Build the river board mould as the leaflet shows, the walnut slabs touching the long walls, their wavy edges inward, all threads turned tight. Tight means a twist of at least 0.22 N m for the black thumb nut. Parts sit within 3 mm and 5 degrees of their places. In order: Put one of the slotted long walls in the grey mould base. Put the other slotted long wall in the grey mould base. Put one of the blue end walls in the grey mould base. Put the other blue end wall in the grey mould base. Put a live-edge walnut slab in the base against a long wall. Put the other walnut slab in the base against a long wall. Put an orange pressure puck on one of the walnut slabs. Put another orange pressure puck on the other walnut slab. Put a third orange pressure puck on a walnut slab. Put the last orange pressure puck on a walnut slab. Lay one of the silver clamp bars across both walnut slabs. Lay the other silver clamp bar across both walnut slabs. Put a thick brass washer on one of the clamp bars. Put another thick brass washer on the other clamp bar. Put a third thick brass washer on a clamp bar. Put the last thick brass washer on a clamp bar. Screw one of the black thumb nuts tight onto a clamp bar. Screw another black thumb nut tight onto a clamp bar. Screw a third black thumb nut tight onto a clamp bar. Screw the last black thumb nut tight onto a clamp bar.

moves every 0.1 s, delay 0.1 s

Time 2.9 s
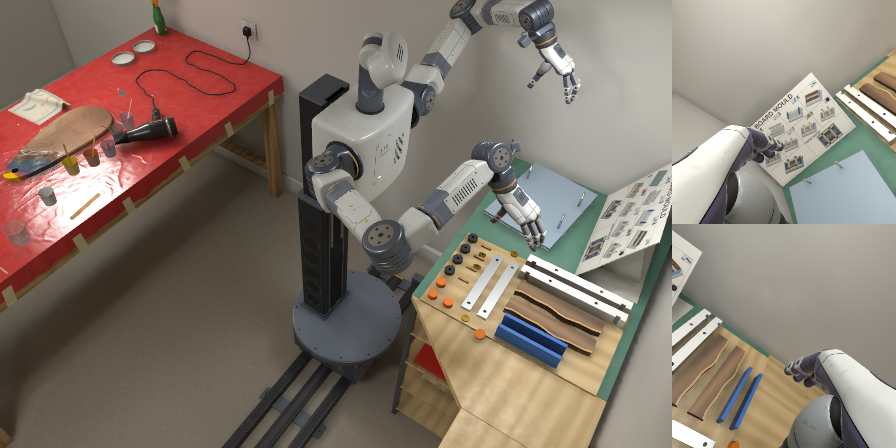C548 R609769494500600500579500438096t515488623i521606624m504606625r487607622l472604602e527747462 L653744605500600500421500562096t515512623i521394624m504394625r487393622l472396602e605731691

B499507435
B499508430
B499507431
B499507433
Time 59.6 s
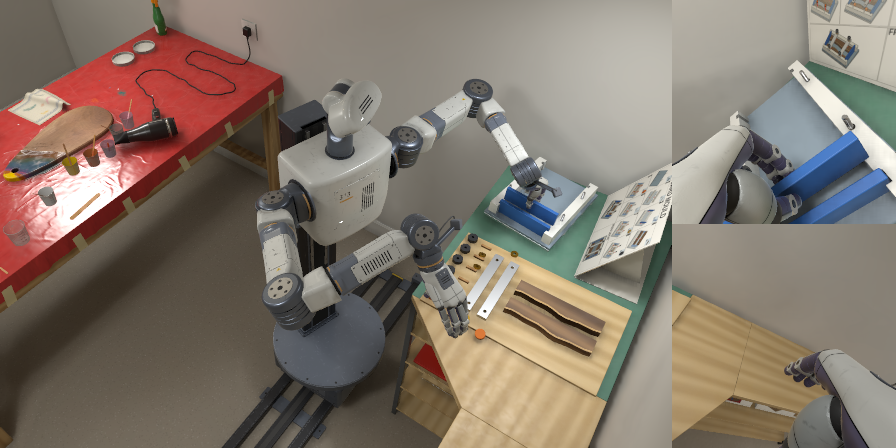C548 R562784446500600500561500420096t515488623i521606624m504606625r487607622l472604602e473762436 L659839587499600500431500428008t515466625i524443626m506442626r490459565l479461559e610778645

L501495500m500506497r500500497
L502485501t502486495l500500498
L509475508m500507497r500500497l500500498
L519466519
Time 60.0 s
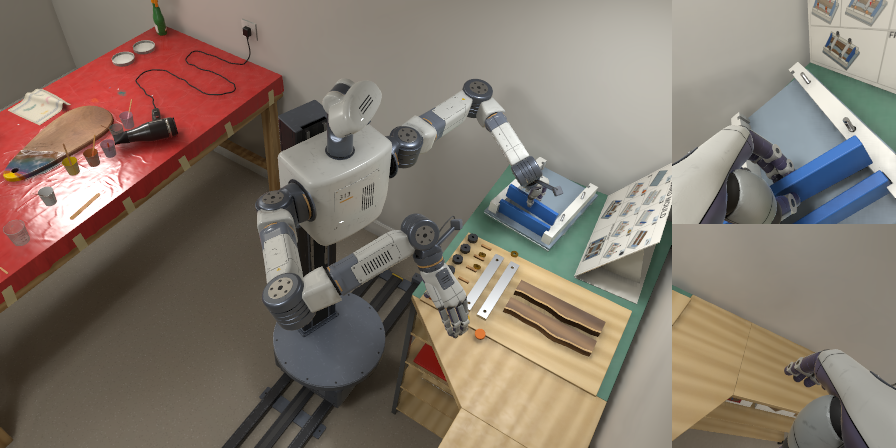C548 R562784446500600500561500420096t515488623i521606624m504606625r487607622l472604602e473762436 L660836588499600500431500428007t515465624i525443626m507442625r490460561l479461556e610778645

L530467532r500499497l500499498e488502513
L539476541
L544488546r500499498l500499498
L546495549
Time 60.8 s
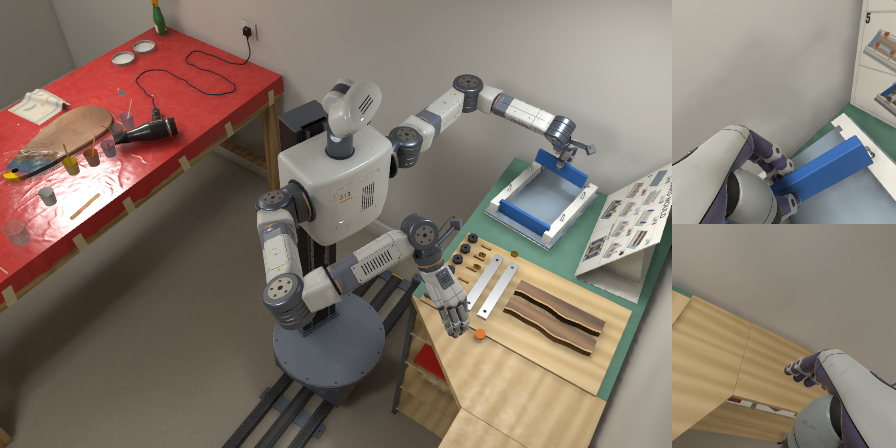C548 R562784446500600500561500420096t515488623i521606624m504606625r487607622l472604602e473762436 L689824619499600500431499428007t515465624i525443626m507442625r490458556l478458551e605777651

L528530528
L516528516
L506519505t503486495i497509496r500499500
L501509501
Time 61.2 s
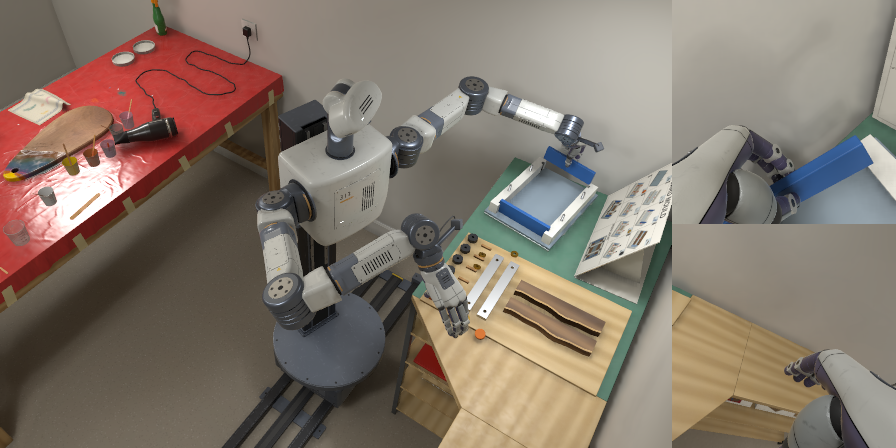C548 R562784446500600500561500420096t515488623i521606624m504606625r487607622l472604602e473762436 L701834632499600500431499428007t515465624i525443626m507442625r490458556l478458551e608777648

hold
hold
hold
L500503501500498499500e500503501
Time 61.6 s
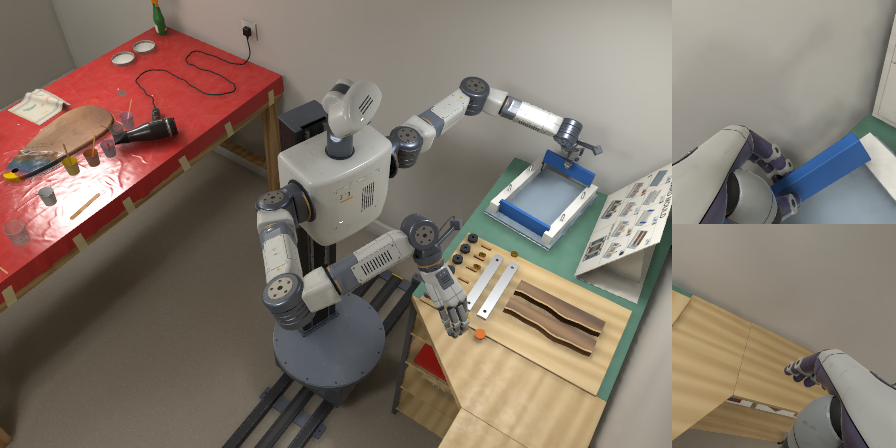C548 R562784446500600500561500420096t515488623i521606624m504606625r487607622l472604602e473762436 L702837632500600500431500428007t515465624i523443625m507442625r490457556l478458551e608777648

L499506501501497499500e500504500
L499508500
L500509500
L500506500
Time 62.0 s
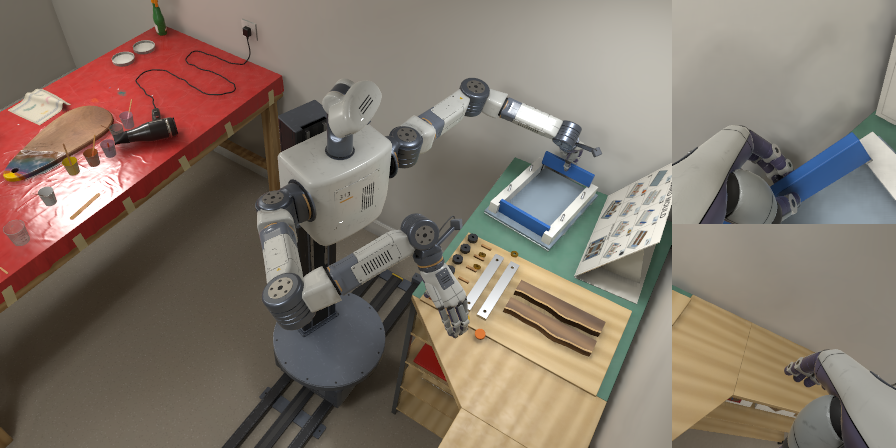C548 R562784446500600500561500420096t515488623i521606624m504606625r487607622l472604602e473762436 L702839632501600501433501426007t515465624i523443625m507442625r490457556l478458551e608778647

hold
hold
hold
L500495500
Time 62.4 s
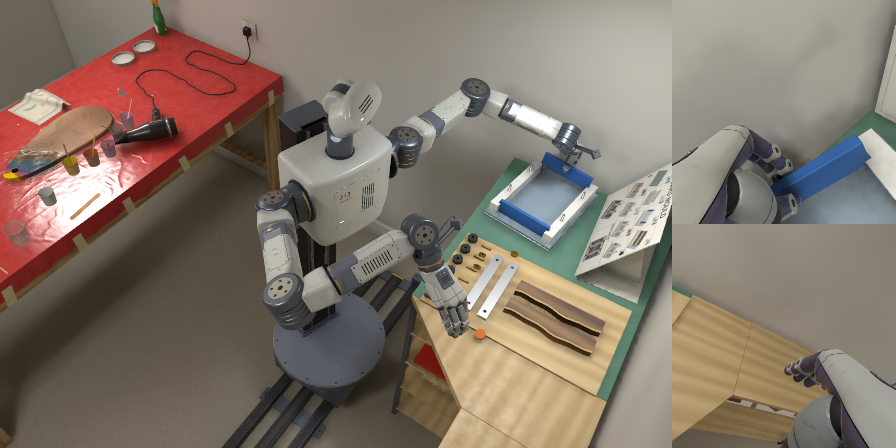C548 R562784446500600500561500420096t515488623i521606624m504606625r487607622l472604602e473762436 L702841632501600501432501426007t515465624i523443625m507443625r490457556l478458551e609778647

L500490500
L500487500
L500488500
L500492500
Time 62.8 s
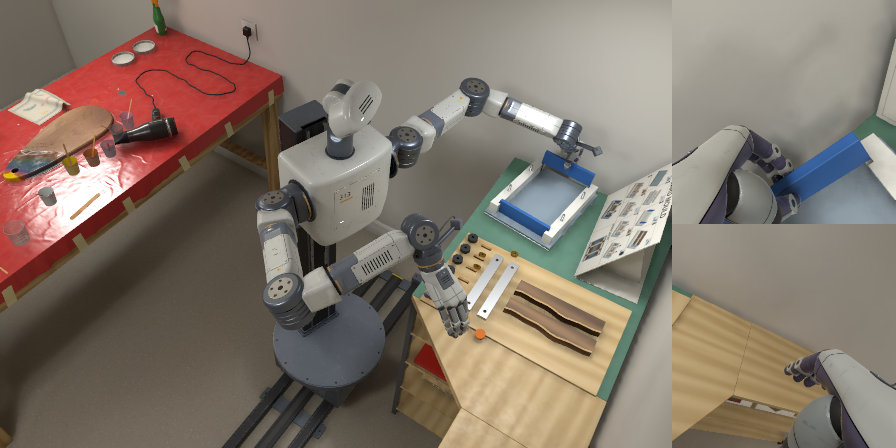C548 R562784446500600500561500420096t515488623i521606624m504606625r487607622l472604602e473762437 L702837632501600501433501426007t516465624i523443625m507443625r490457556l478458551e608778647

hold
hold
hold
L500505501499501500500
L499509501
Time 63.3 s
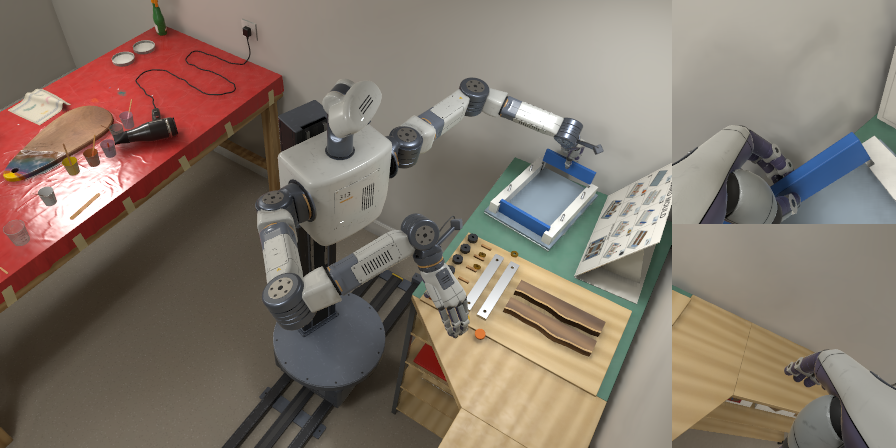C548 R562784446500600500561500420096t515488623i521606624m504606625r487607622l472604602e473762436 L702836632501600501432501426007t516465624i523443625m507443625r490457556l478458551e608778648

L499511501
L500510500500501499500
hold
L500502500500500500500
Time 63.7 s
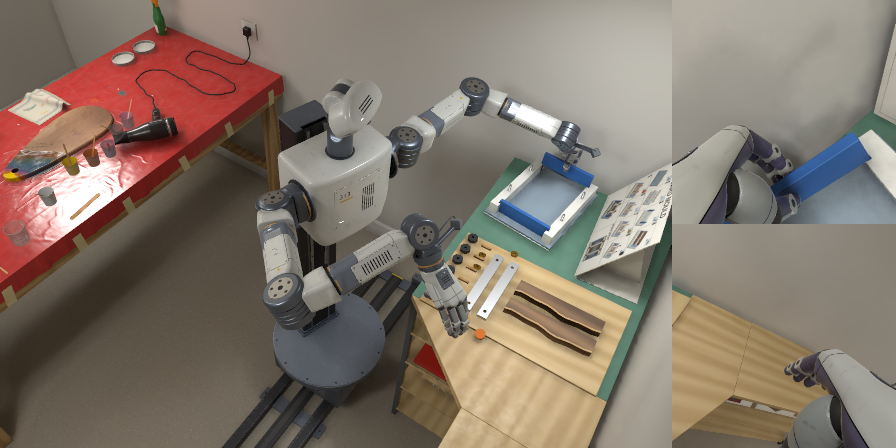C548 R562784446500600500561500420096t515488623i521606624m504606625r487607622l472604602e473762436 L702840633501600500431501427007t516465624i523443625m507443625r490457556l478458551e608778648

hold
hold
L500509500
L500518500
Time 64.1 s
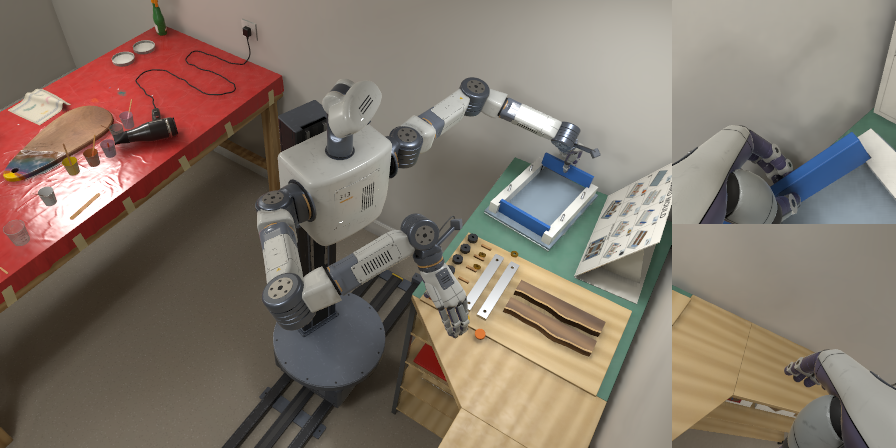C548 R562784446500600500561500420096t515488623i521606624m504606625r487607622l472604602e473762436 L702841632501600500432501427007t516465624i523443625m507443625r490457556l478458551e608778648

L500521500
L500517499
L500510499
hold
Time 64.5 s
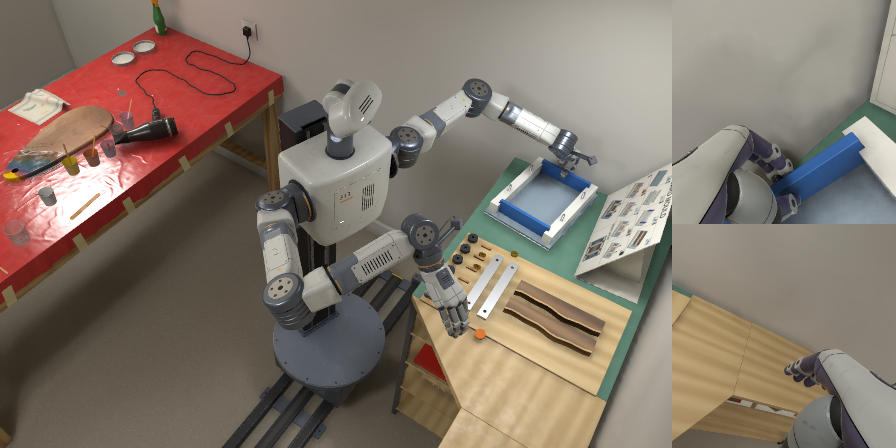C548 R562784446500600500561500420096t515488623i521606624m504606625r487607622l472604602e473762436 L702849632501600500432500427007t516465624i523443625m507443625r490457556l478458551e609778646

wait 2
Lt502489497i499506498m499504498
L500499500t501496499i500502499m500501499
Lt500501500i500499500m500499500
L500499500t500503500i500497500m500497500
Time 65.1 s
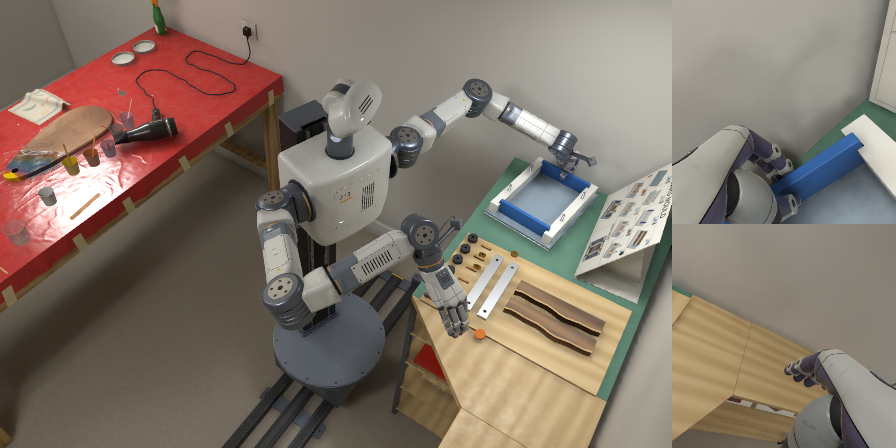C548 R562784446500600500561500420096t515488623i521606624m504606625r487607622l472604602e473762436 L702849632501600500432501427008t515465624i524443626m506442625r490457556l478458551e610778646

L500498500t500505500i500495500m500495500
L500495500t500517500i500483500m500484500r500500503l500501504
L499488500t500525500i500475500m500475500r500501504l500501503
L499480497t500520500i500479500r500502507l501502506
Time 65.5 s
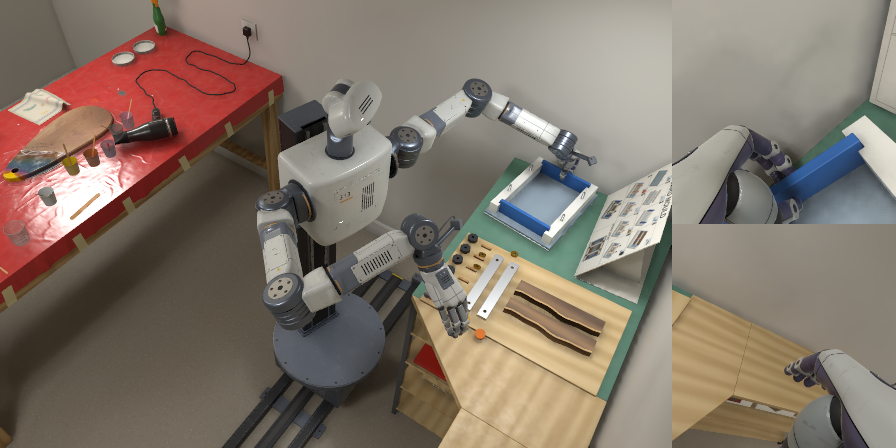C548 R562784446500600500561500420096t515488623i521606624m504606625r487607622l472604602e473762436 L702848632501600500432501427023t515473625i524435626m506435625r490457557l478459552e609778646

L497468489l500501503
L494460478r500499503l500500503
L489463462500499500500r500500502l500500502
L486475449500498500500r500500502
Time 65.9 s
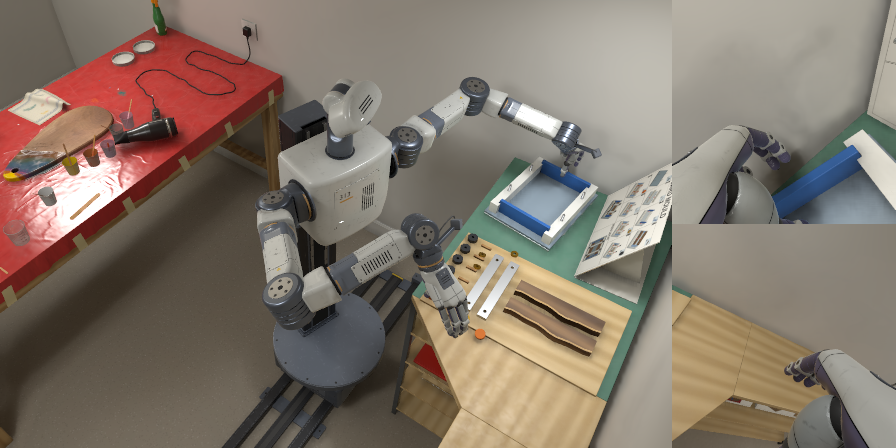C548 R562784446500600500561500420096t515488623i521606624m504606625r487607622l472604602e473762437 L700836628501600500432501427063t515493625i524414626m506414625r490459563l478460557e608777648

L484489440500498501500
L483500438500498501500r500501501l501500501
L483506437500498501500r500501501
L483508438
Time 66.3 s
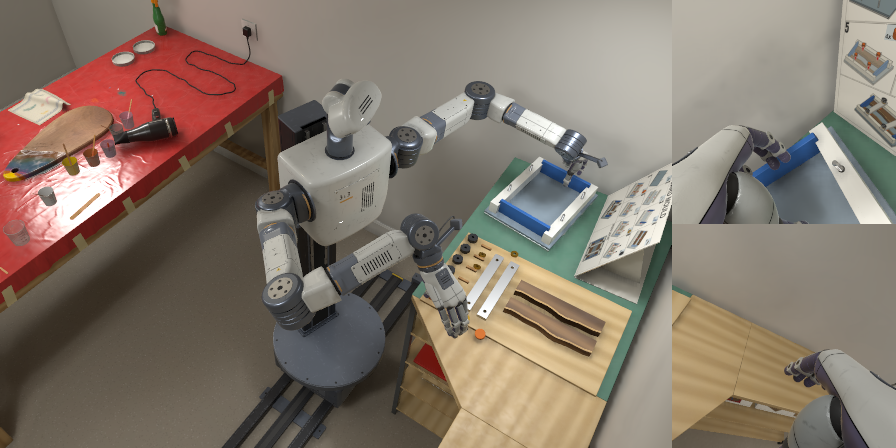C548 R562784446500600500561500420096t515488623i521606624m504606625r487607622l472604602e473762437 L694829605501600500434501425064t515493624i524414626m506414625r490459565l478461559e614778642

L483509438500498501500
L483509437
L483509438500498500500e522504461
L483509438500498500500e521502457
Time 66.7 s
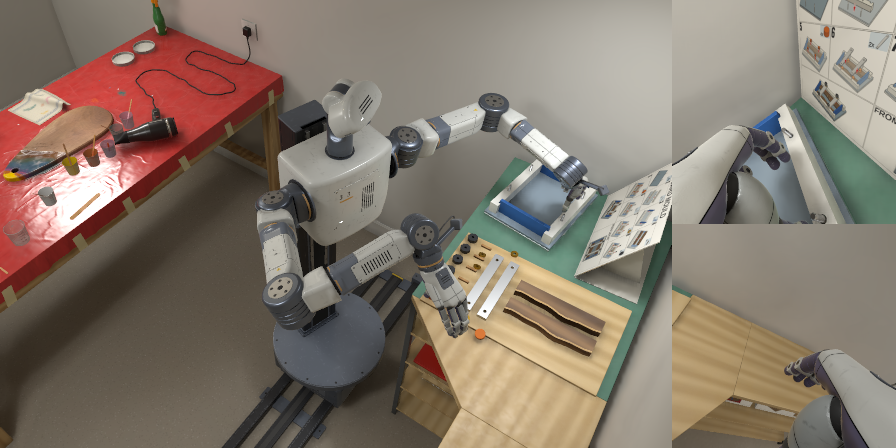C548 R562784446500600500561500420096t515488623i521606624m504606625r487607622l472604602e473762437 L687833579501600500436500423064t515493624i524414626m506414625r490460566l479461559e623781629

L483508438
L483509439500498501500
L483509439
L483509438499498500500
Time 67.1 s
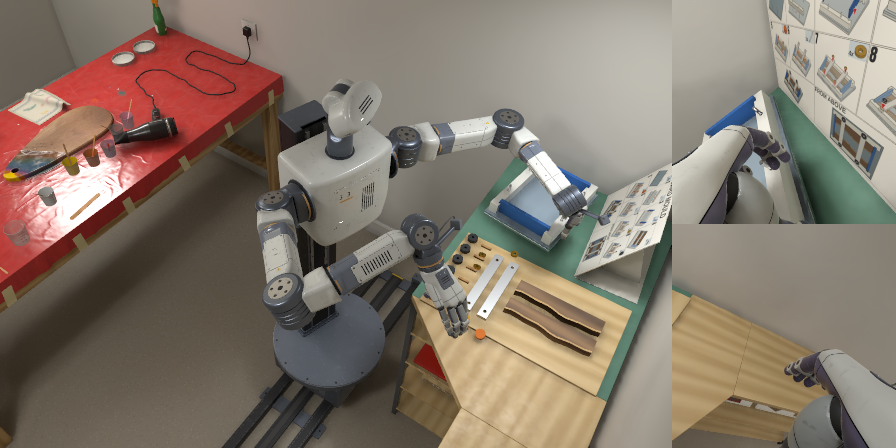C548 R562784446500600500561500420096t515488623i521606624m504606625r487607622l472604602e473762436 L680836554501600500438501422064t515493624i524414626m506414625r490460566l479461559e631783610

L483509438
L483509439500498500500e502506444
L483508438e498506441
L483509438500498500500e494505439
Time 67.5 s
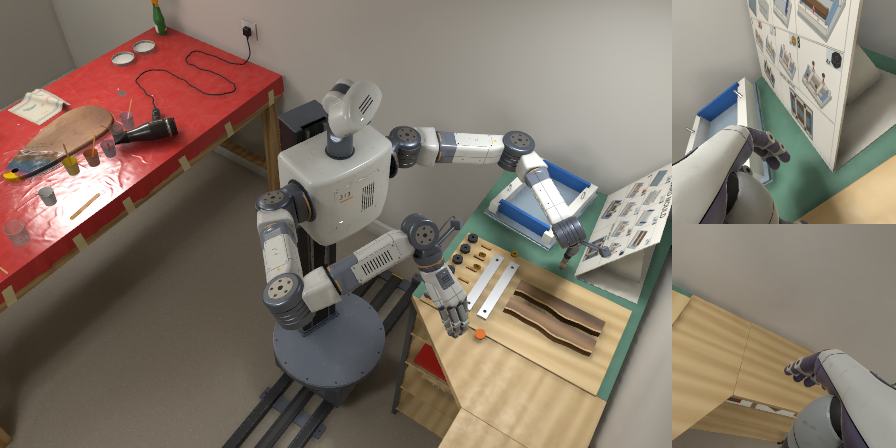C548 R562784446500600500561500420096t515488623i521606624m504606625r487607622l472604602e473761436 L673840528501600500440500420064t515493624i524414626m506414625r490460566l479461559e634786587

L484511443500498500500
L486511448
L489511461499499500500
L492511475
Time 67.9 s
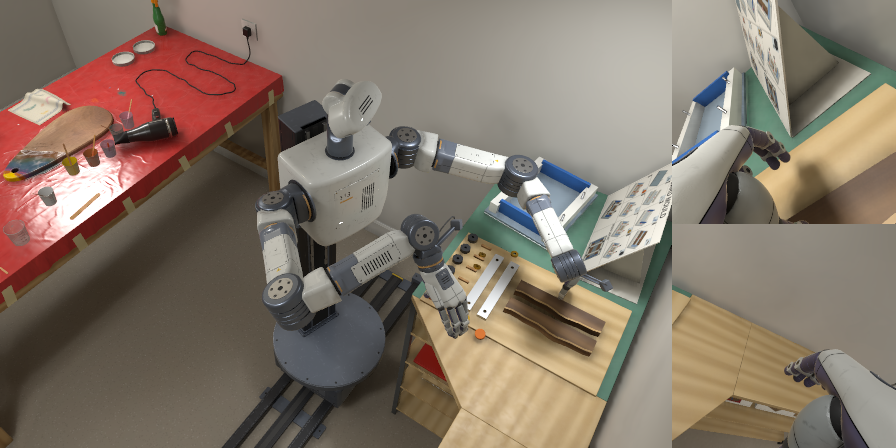C548 R562784446500600500561500420096t515488623i521606624m504606625r487607622l472604602e473762437 L667844504500600500442500419064t515493624i524414626m506414625r490460566l479461559e630789563

L497507490
L499503497500500500500
hold
hold
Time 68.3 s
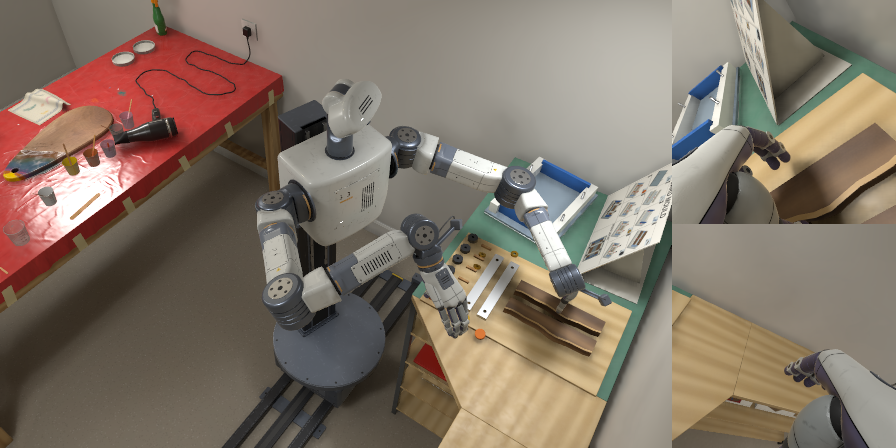C548 R562784446500600500561500420096t515488623i521606624m504606625r487607622l472604602e473762436 L665847498500600500443500418064t515493624i524414626m506414625r490460566l479461559e627791556

L500509500
L500519500
L500525500
L500524501
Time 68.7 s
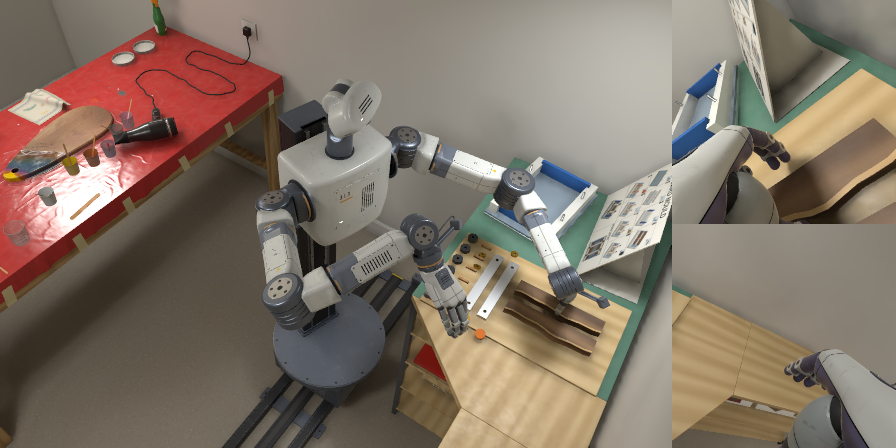C548 R562784446500600500561500420096t515488623i521606624m504606625r487607622l472604602e473762436 L665851497500600500443500418064t515493624i524414626m506414625r490460566l479461559e627793555

L500515500500501500500
L500505500
L500500500
hold
